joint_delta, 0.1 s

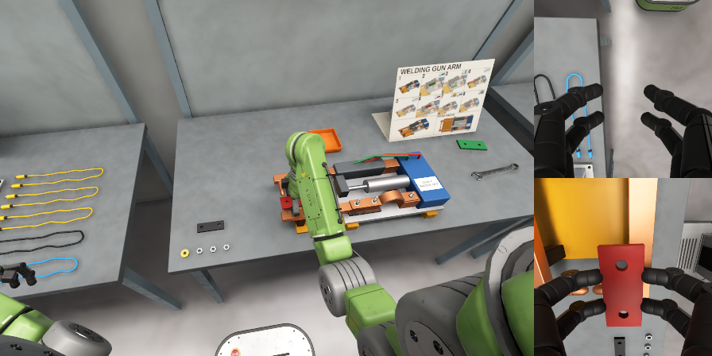R joints -5 -3 38 78 118 149 -57, 491 -164 105, 0 -1 -100, -100 -1 0, 36, tips 18 -26 130, 18 25 129, -18 26 129, -18 -26 129. L joints 57 -19 79 54 62 -151 6, 303 534 183, 0 0 -100, -100 0 0, 45, tips 18 31 147, 18 -30 147, -18 -30 147, -18 30 147. Torso joints 803. Base. Head -9 54. Camera 105 -10 808, 57 -9 -81, -15 -99 0

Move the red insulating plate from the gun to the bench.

R414556427497546450629485t500512495i500481491m500481491r500520491 L501500500499501500500501t500500500i500500500m500500500r500500500 B500500500
